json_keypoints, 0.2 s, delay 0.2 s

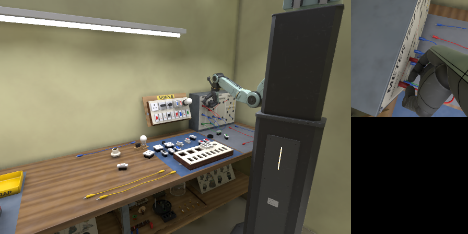R 251 659 226, -35 59 -73, 78 -25 -58, 3, tips 20 40 128, 24 70 131, 8 54 76, -13 51 68. Base. Camera -1071 -144 551, 74 62 -26, 65 -76 0
{"arm": {"points": [293.0, 588.4, 313.2, 241.8, 661.7, 232.4, 259.6, 656.1, 219.2], "thumb": [19.5, 39.7, 127.8], "index": [24.2, 69.6, 131.1], "middle": [8.1, 53.8, 76.2], "ring": [-13.4, 51.3, 68.1]}, "base": [0.0, 0.0, 0.000]}

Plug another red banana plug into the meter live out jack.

{"arm": {"points": [329.2, 514.1, 324.2, 261.7, 568.4, 239.8, 287.6, 567.7, 224.1], "thumb": [21.9, 34.7, 128.9], "index": [23.4, 77.2, 130.4], "middle": [8.1, 52.4, 88.0], "ring": [-13.4, 49.2, 77.7]}}
